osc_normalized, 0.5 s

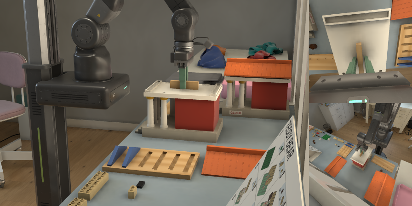R 442 -85 176, 0 0 -100, 1 -100 0, 23. Base. Camera 757 -1552 521, -27 93 -27, 96 27 -1

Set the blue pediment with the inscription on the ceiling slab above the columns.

[0.002, 0.000, 0.094, 0.000, 0.000, 0.000, 0.55, 0.000, 0.000, 0.000]
